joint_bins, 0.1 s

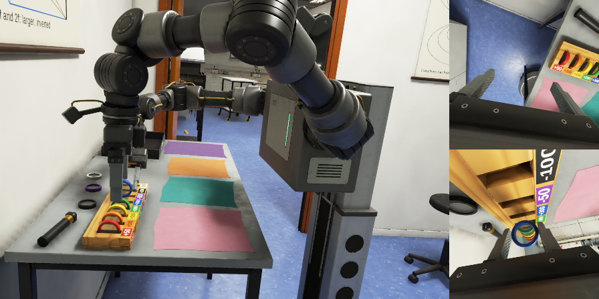R joints 87 27 -93 92 -43 12 73, 578 -13 76, 6 70 -71, -100 8 0, 51. L joints 129 32 -128 90 -75 33 141, 560 327 212, 0 0 -100, 0 -100 0, 110. Torso joints 688. Base. Camera 499 1008 464, -19 -95 -25, -98 18 9

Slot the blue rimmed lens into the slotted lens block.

128 128 128 128 128 128 128 107 128 128 128 128 128 128 128 255 128 128 128 128
